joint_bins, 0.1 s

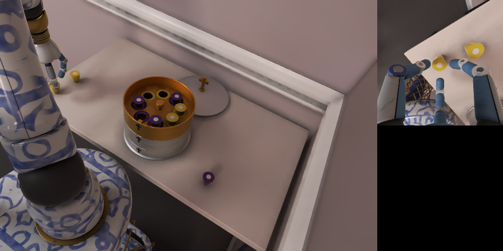R joints -61 26 -9 106 5 48 109, 327 359 60, 1 0 -100, 51 -86 0, 43, tips 0 -29 146, 26 15 146, -25 14 146. Torso joints 449. Base. Camera -44 -277 664, 60 23 -77, 51 -85 14

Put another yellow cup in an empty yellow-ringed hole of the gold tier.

128 130 128 129 128 125 128 76 128 128 128 128 128 128 128 128 128 128 128 128 128
